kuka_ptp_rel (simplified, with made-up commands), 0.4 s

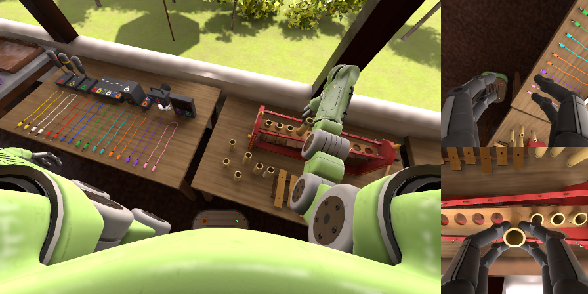R joints 26 29 38 35 131 130 35, 569 -445 277, -4 -1 -100, 31 95 -3, 13, tips 19 -14 146, 18 15 146, -18 14 146, -18 -14 145. L joints 66 -7 89 36 108 161 -130, 258 600 387, 0 0 -100, 99 15 0, 64, tips 18 40 147, 18 -39 146, -18 -39 146, -18 40 146. Torso joints 818. Base. Head 0 63. Camera 95 1 925, 45 0 -89, 0 -100 0

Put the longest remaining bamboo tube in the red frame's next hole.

R: PTP_REL {A1 0.06, A2 2.27, A3 -10.53, A4 0.82, A5 7.04, A6 -11.78, A7 7.17}
R: GRIP(0.0)
R: SET_thumb({thumb_x 0.6, thumb_y 2.3, thumb_z -2.8})
R: SET_index({index_x 0.0, index_y -3.0, index_z -2.9})
R: SET_middle({middle_x 0.0, middle_y -2.9, middle_z -3.0})
R: SET_ring({ring_x 0.0, ring_y 3.7, ring_z -2.8})
L: PTP_REL {A1 0.14, A2 -0.05, A3 0.05, A4 0.00, A5 0.06, A6 -0.01, A7 -0.11}
L: GRIP(64.1)
